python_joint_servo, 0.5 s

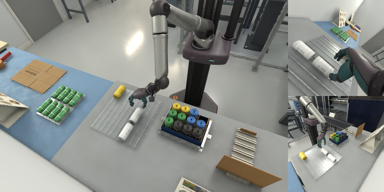R joints 45 56 37 100 75 -60 -38, 548 -265 98, 16 -13 -98, 12 -98 15, 54, tips 15 12 124, 23 81 125, 6 81 125, -10 40 66, -21 39 59. Torso joints 755. Base. Camera 1073 85 955, -55 -31 -78, -37 92 -11
arm.servo_j([0.780, 0.970, 0.646, 1.754, 1.304, -1.052, -0.661])
arm.gripper.move(0.054)
arm.move_thumb(0.015, 0.012, 0.124)
arm.move_index(0.023, 0.081, 0.125)
arm.move_middle(0.006, 0.081, 0.125)
arm.move_ring(-0.010, 0.040, 0.066)
arm.move_little(-0.021, 0.039, 0.059)
torso.move(0.755)
base.move(0.000, 0.000, 0.000)

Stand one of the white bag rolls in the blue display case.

arm.servo_j([0.738, 1.067, 0.629, 1.657, 1.373, -1.137, -0.494])
